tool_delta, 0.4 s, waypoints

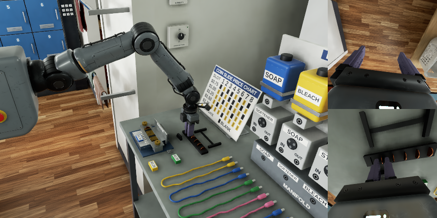R 119 755 1047, 0 100 0, 40 0 -92, 16. L -870 752 1265, 0 100 0, -93 0 -37, 94. Base. Camera 786, 0 51 86, 100 1 0

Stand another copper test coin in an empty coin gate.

R500500500500500500492 L500500500 B500500500
